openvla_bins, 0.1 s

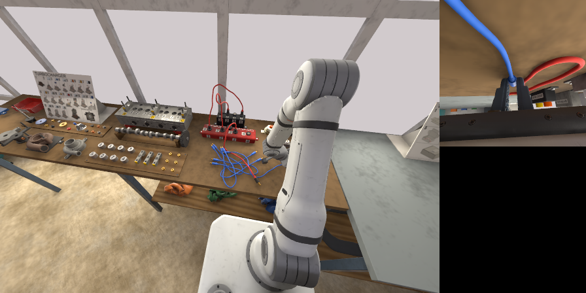R 391 81 786, 73 35 59, -17 -75 64, 11. Base. Head 10 50. Camera 672, 0 -64 -77

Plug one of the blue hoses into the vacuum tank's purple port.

128 122 120 128 125 135 0 128 128 128 128 128
